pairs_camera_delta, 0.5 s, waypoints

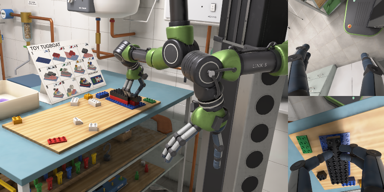R -46 0 1435, -4 95 32, -70 21 -69, 14, tips 0 -16 130, 12 15 130, -12 16 131. L 124 159 755, -31 92 23, 91 22 36, 126, tips 0 75 145, 12 -74 147, -12 -74 147. Base. Camera 529, 5 -94 -32

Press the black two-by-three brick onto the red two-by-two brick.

R: position x=+0 y=+17 z=+5 rotation rx=-0.1 ry=+0.0 rz=+0.0 grip=-14 thumb thumb_x=+0 thumb_y=+9 thumb_z=-5 index index_x=+0 index_y=-6 index_z=-3 middle middle_x=+0 middle_y=-7 middle_z=-3 | L: position x=+0 y=+0 z=-1 | base forward=+0 left=+0 turn_left=+0.0
